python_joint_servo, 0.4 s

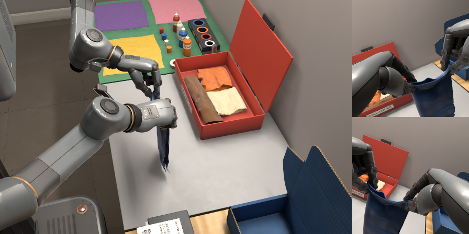R joints -10 83 -31 139 -9 -34 102, 463 -191 264, 30 35 -89, 95 -4 30, 0, tips 15 37 125, 24 51 125, 6 44 68, -13 42 60. L joints 57 41 -90 125 -6 -72 117, 463 -90 263, 26 -39 -88, -95 4 -30, 0, tips 14 -40 124, 24 -52 125, 6 -45 64, -14 -43 56. Torso joints 791. Base. Camera 300 -844 971, 20 67 -72, 96 -28 1
right.servo_j([-0.175, 1.441, -0.544, 2.417, -0.163, -0.596, 1.786])
right.gripper.move(0.000)
right.move_thumb(0.015, 0.037, 0.125)
right.move_index(0.024, 0.051, 0.125)
right.move_middle(0.006, 0.044, 0.068)
right.move_ring(-0.013, 0.042, 0.060)
left.servo_j([0.990, 0.723, -1.570, 2.190, -0.098, -1.264, 2.049])
left.gripper.move(0.000)
left.move_thumb(0.014, -0.040, 0.124)
left.move_index(0.024, -0.052, 0.125)
left.move_middle(0.006, -0.045, 0.064)
left.move_ring(-0.014, -0.043, 0.056)
torso.move(0.791)
base.move(0.000, 0.000, 0.000)

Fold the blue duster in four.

right.servo_j([0.066, 1.364, -0.702, 2.394, -0.018, -0.699, 1.690])
right.move_thumb(0.018, 0.048, 0.122)
right.move_index(0.024, 0.043, 0.122)
right.move_ring(-0.014, 0.042, 0.059)
left.servo_j([1.008, 0.821, -1.544, 2.192, -0.040, -1.167, 2.032])
left.gripper.move(0.001)
left.move_thumb(0.018, -0.053, 0.120)
left.move_index(0.023, -0.038, 0.119)
left.move_ring(-0.013, -0.043, 0.056)
